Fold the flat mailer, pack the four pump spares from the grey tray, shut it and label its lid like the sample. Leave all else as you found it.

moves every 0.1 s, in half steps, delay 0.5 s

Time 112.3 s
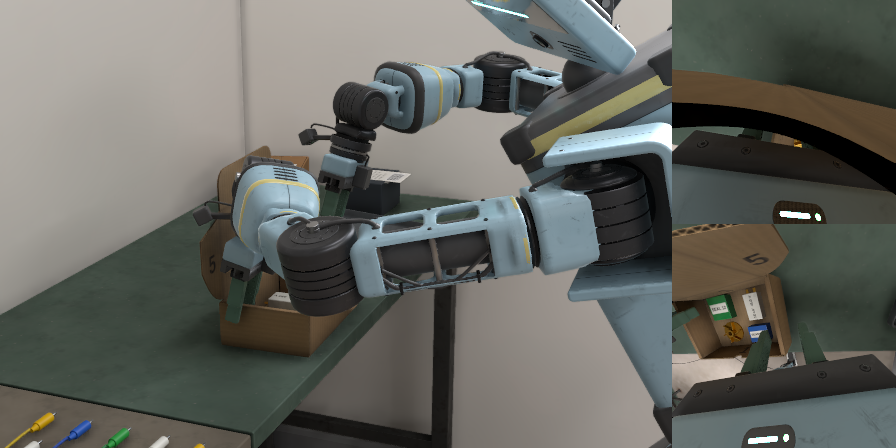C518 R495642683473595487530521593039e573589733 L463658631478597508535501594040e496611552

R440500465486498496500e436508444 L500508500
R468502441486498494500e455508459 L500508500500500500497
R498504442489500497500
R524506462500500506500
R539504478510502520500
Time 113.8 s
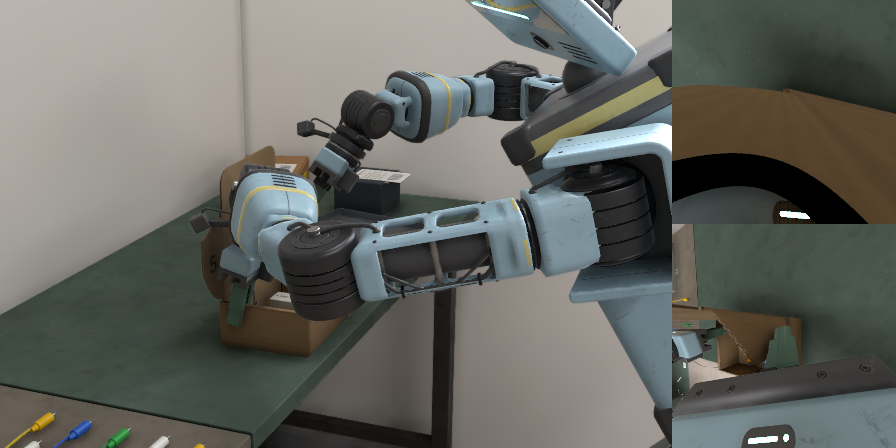C518 R482639687444579476513537592000e579594738 L461661631478597509535500594009e496612552

R461500467521512521500
R456500477518512518500e450512456
R453500489512510513500e460506464
R452502499e474506474
R456502507e485500486
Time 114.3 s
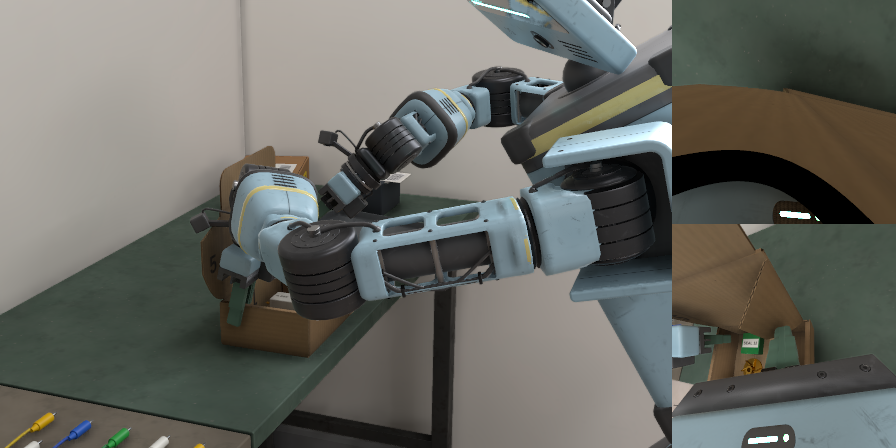C518 R480639674423564499514518597000e573596734 L461661631478597509535500594009e496612552

R468502511501500502500
R492502507500500500500
R526500497498500494500
R558502485496502487500 L499508498498500501527
R581506477494502479500e512482513
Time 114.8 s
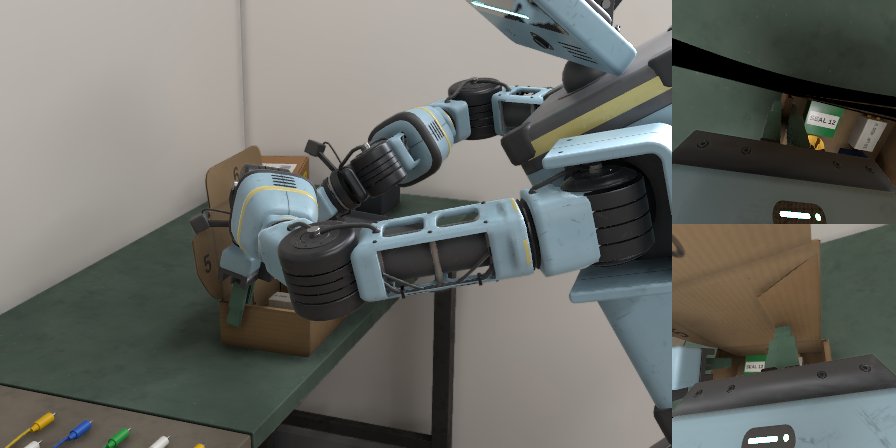C518 R469639670417554512520509598000e562599724 L461661631478597509535500594009e496612552

R589508476492504467500e506472507
R584502482492508452500e501466502
R566500489493508454500e497470497
R534500494497504474500
R510502497
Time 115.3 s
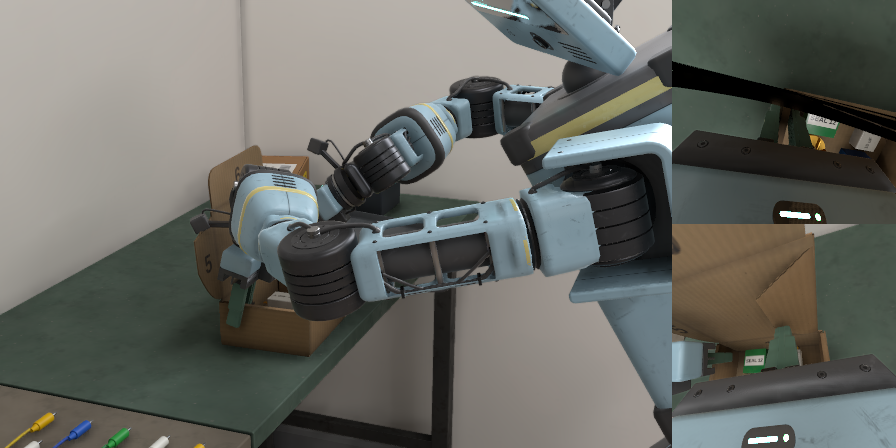C518 R475640669420559511521510597000e563598725 L461661631477597508534500594020e496612552

hold
hold
hold
hold
L500498500
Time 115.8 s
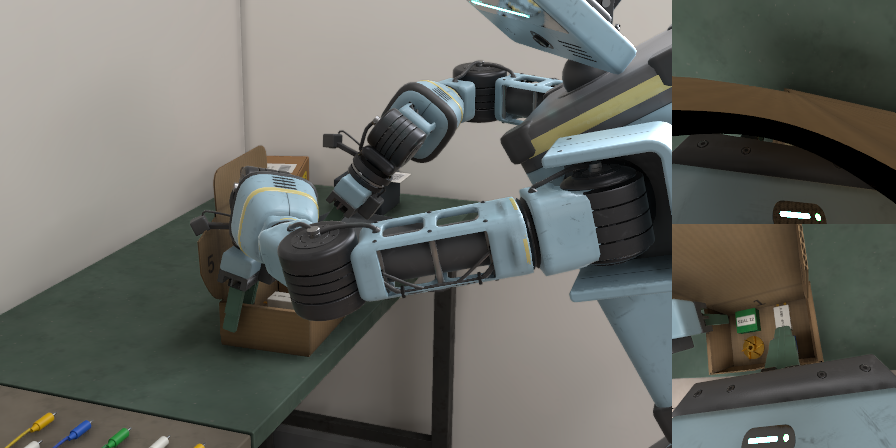C518 R490640666441580511528508596000e563592725 L461662631477597508534501594036e496612552

hold
hold
hold
R514524533499504473540 L515454496
R524548562500508450500 L527410484503502497500
R512564557500506456500 L522404454516504491500e495466424
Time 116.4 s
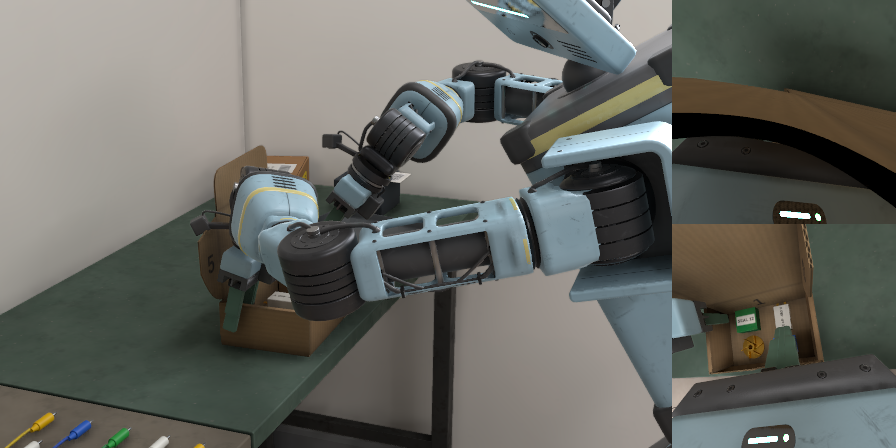C518 R490640665441580511528508596000e563591725 L461661631477597508534501594036e496612552

R490572536499504475500 L504428422530506481464e505484382
R476568517499502490500 L467448414539508476500
R476552509499500498467 L432460432541508476500
R486532508 L410474464535508477500
R495512506500500500500 L405482494530506481500
R500504500 L430494533521504486500
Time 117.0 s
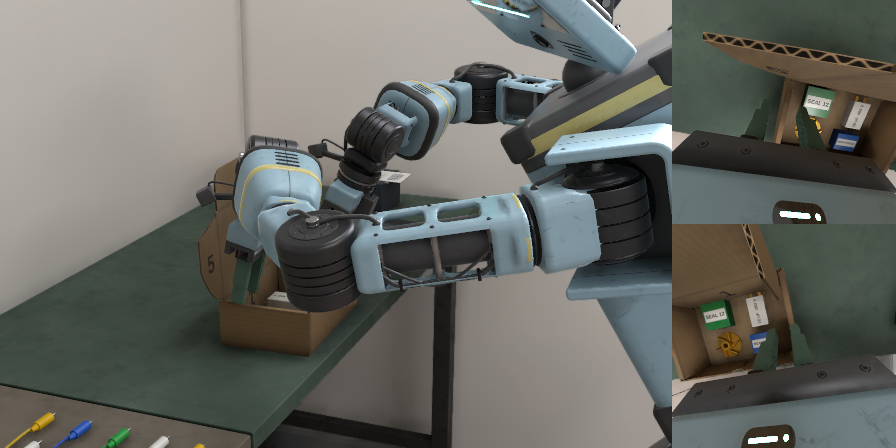C518 R493649675463592512533501594026e564593726 L465647627480597513536495593036e495607545

L461500559511502488500
R499506498 L500504565507500488500
R499508498 L528502552507500488500
R499510498 L542504521506500500500
L543504496505500517500e510522435
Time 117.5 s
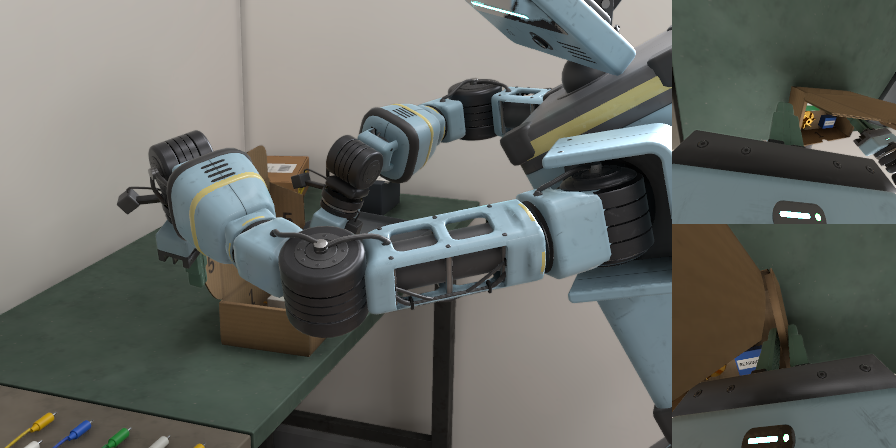C518 R489660678468594512534500594013e562599724 L450637613500591542537461584000e496607532

L543506490504498534500e517522414
L543506496505498544500e518518420
Re500496500 L546508507502496551500
L547508520500494556500
L544502531501492554500
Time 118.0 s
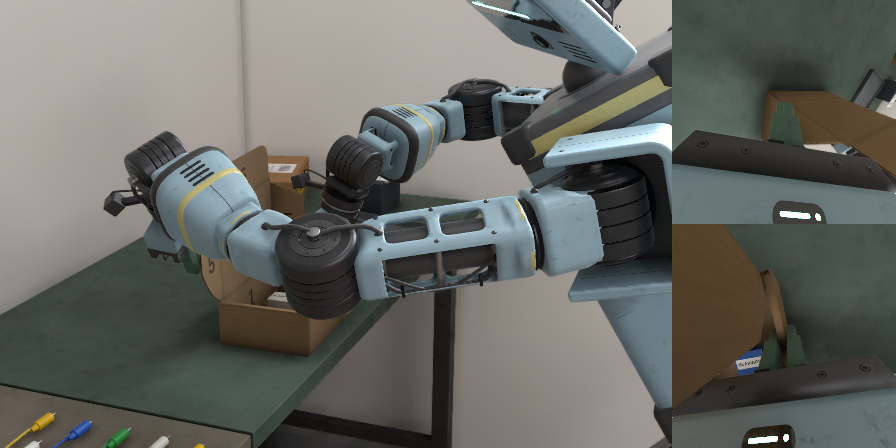C518 R489660678468594512534500594009e562599724 L448637625510585552534448579000e495609543

L537502535500492544500
L528502540500492535500
L520502546501492531500
L511502551498492530500
L500502550498490530500
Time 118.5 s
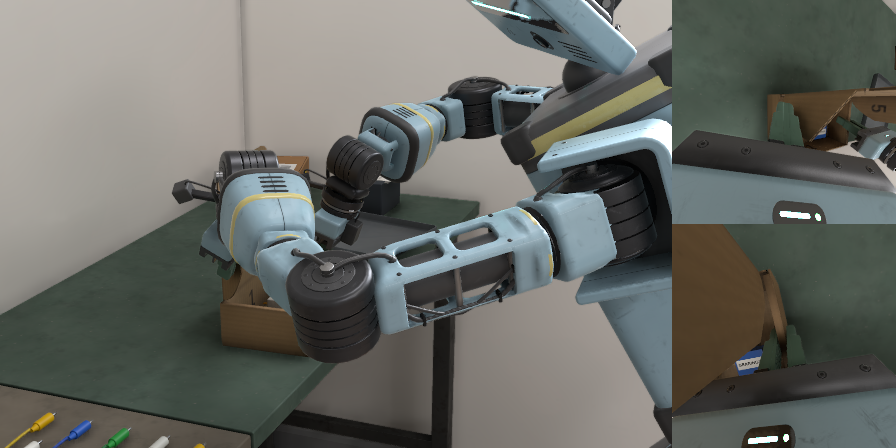C518 R489660678467594512533500594009e562598724 L459638624477581554548461579000e499613524

L491502546498488528500
L481502543498488523500
L469502536499490517500
L463502530e495494533
L462500519
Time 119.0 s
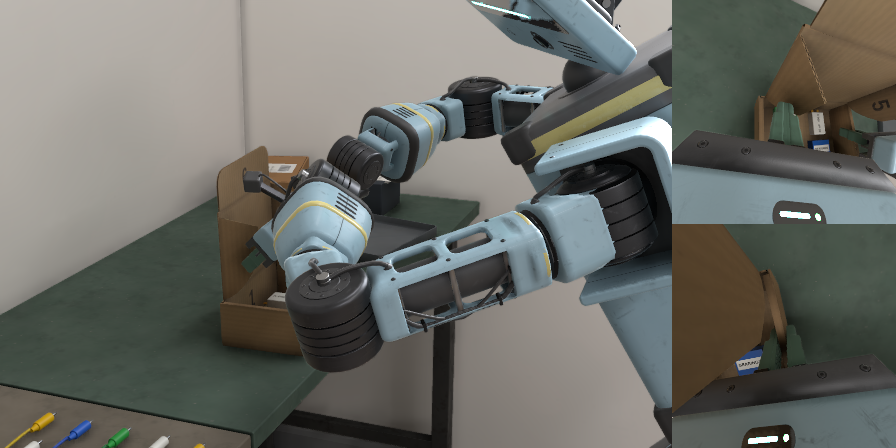C518 R489660678467594512533500594009e562598724 L467639635443565550552481583000e499618531

L469500509
L495502497499500496500
L529502485498500494500
L561504474494500487500
L580506466489498476500e499494488
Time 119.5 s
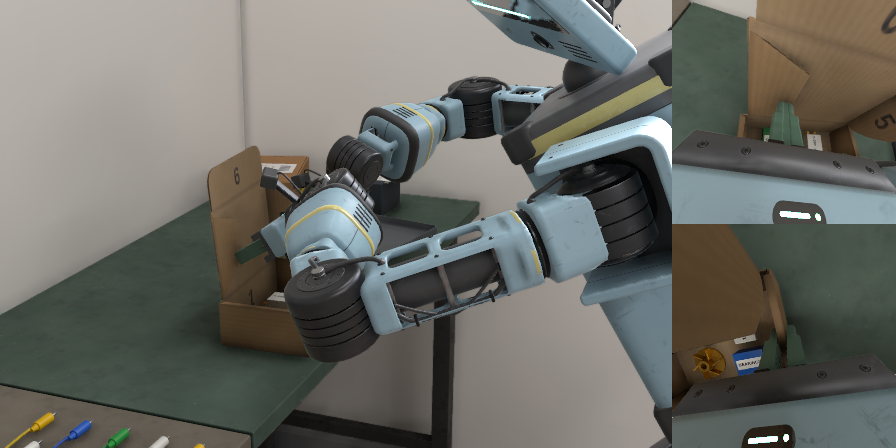C518 R489660678467594512533500594009e562598724 L462639645428554544547491588000e498621544

L581504464484494465500e494482502
L572502462477492457500
L552500472479494464500
L524500489489496482500
hold
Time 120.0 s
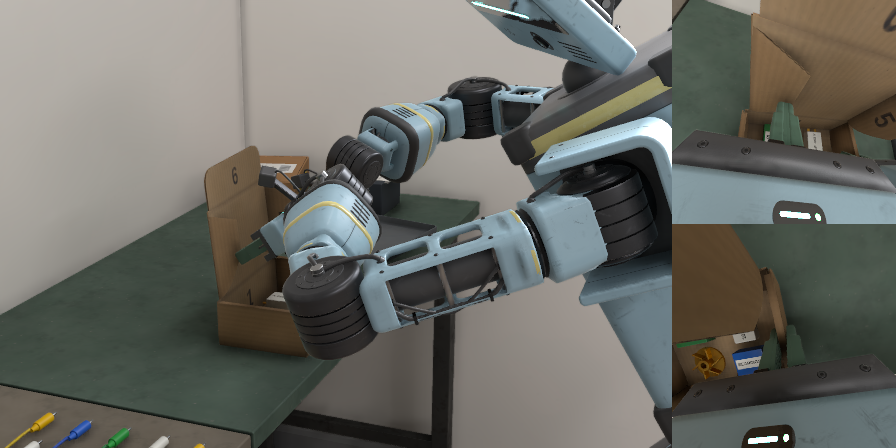C518 R489660678467594512534500594009e562598724 L465639643431558543546490588000e498621543

hold
hold
L500500500
L498492501496510499500
L494458502486542502500
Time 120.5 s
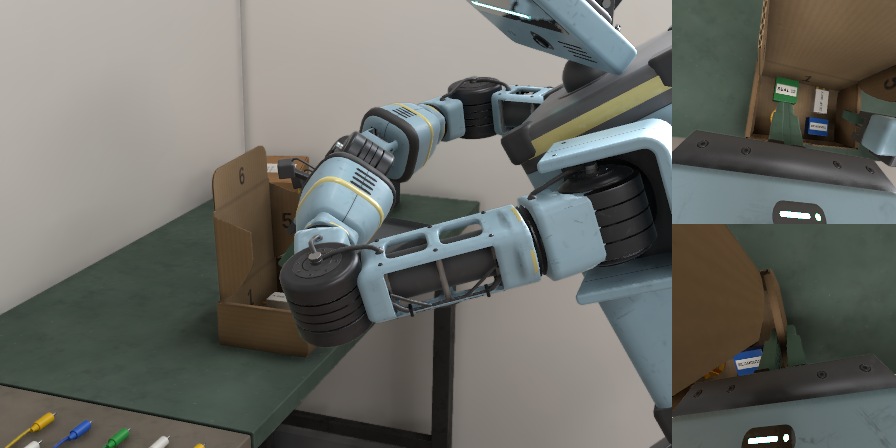C518 R489660678467594512534500594009e562598724 L480640636448580530540491591000e497617545

L492422502476572505500
L492406502473586506500
L492408509471588506540
L487412520471588506540
L484416532471588506540
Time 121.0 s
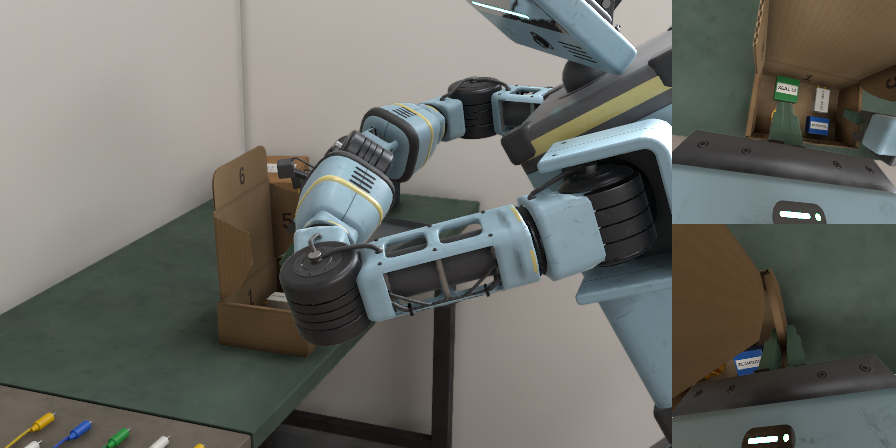C518 R489660678467594512534500594009e562598724 L480639636449581530542493591000e497616545

L483420540473588506533
L479426542474584505500e506426571
L461440538480566504500e512434576
L444458535484544503500
L438488530490526501500
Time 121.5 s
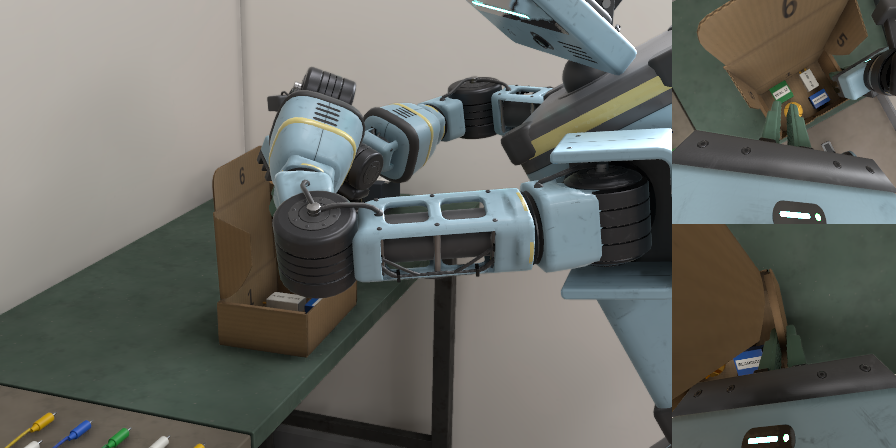C518 R489660678467594512534500594009e562598724 L478617638470587540592514538018e494599544

L437522529495512497500
L451546525
L477556521
L495546512501498502460
L501522504501498502460
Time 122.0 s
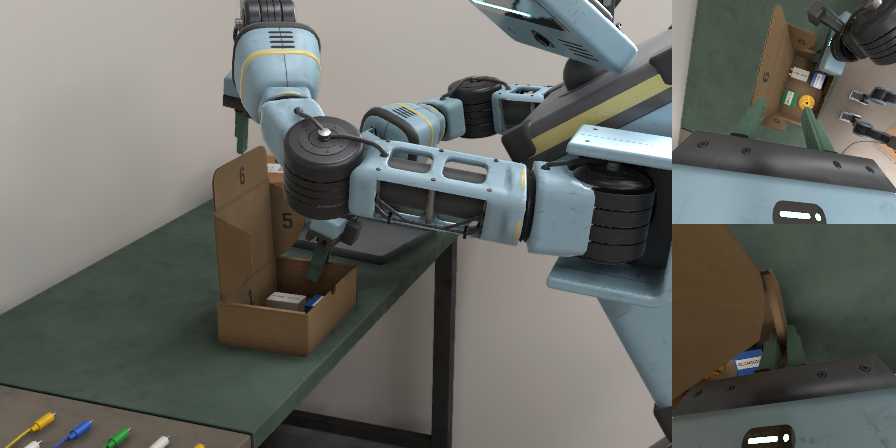C518 R489660678467594512534500594009e562598724 L470599648492594533594519471051e496582564

L502506499500500500460
L502502499500500500472
L500502500
hold
hold
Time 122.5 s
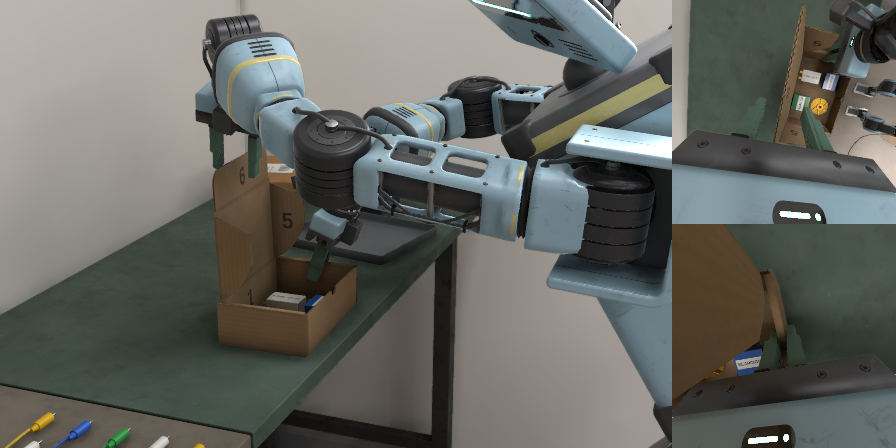C518 R489660678467594512534500594009e562598724 L461608654495595531592517466042e499584573

hold
hold
hold
hold
L494502502
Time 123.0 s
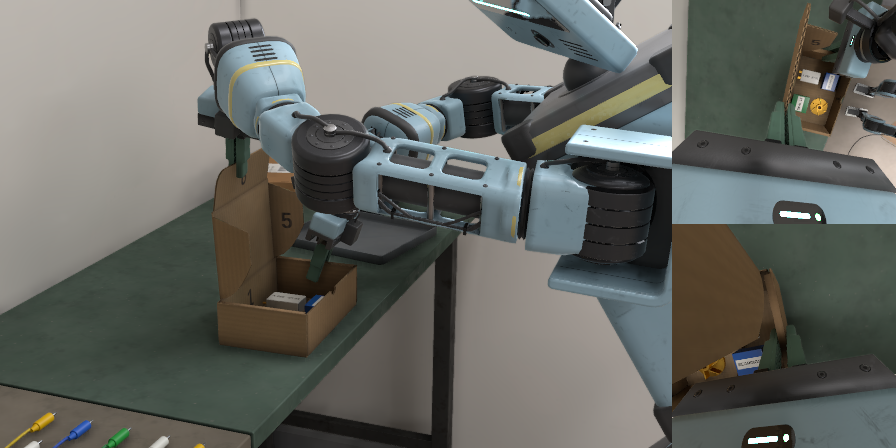C518 R489660678467594512534500594009e562598724 L462609654495595531592516466002e498585573

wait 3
L504504499506500519500
L512506497512500534500
L515510494515500546500e481528420
L517512493517500551500e485526421
L517514493518500555500e490526430
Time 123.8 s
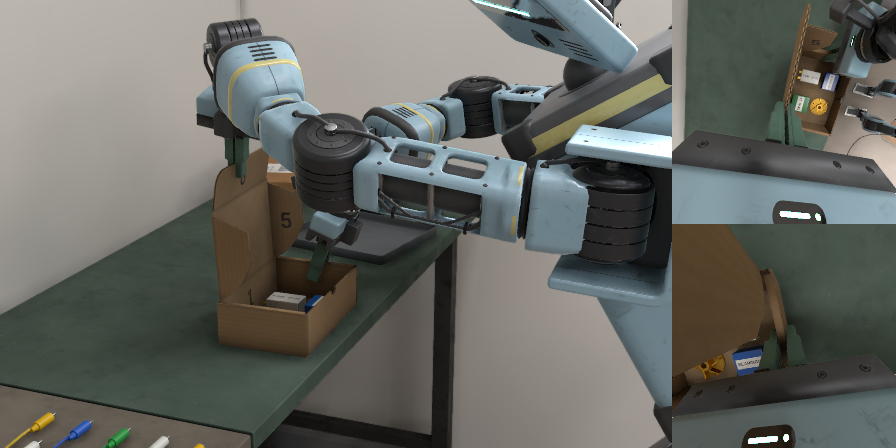C518 R489660678467594512534500594009e562598724 L462609654495595531593516466002e499585573

L517518493520502561500e494524437
L517522493521502565500e498526442
L517524493521502565500e500538458
L512524497520502563500e502548472
L508524498520502561500
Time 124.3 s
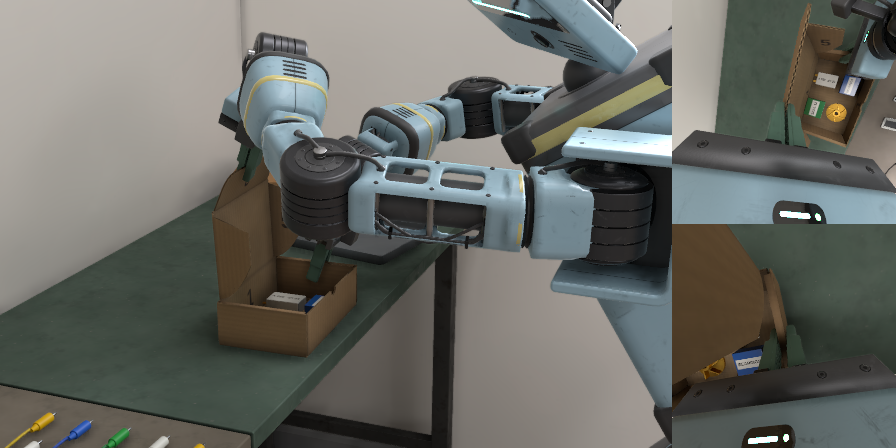C518 R489660678467594512534500594009e562598724 L465609653467585541583546470002e495590558

L506524498519502557500
L506524498519502557500
L506522498516502556500
L502520499514500550500e513550500
L500518500512500540500e510536505
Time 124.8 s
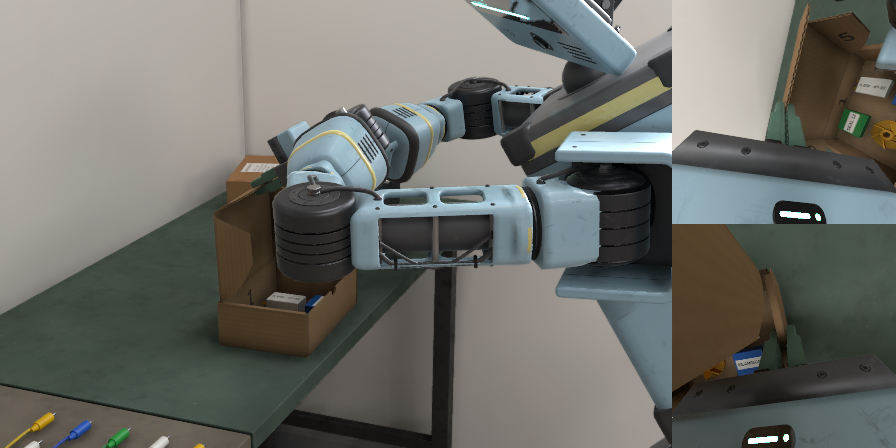C518 R489660678467594511534500594009e562599724 L470614651428543555542590485002e494599545

L499512502508500527500
R502508501501500498527 L499506502502500514524
L501502502499500504500
R500506500500500500500
L500504500
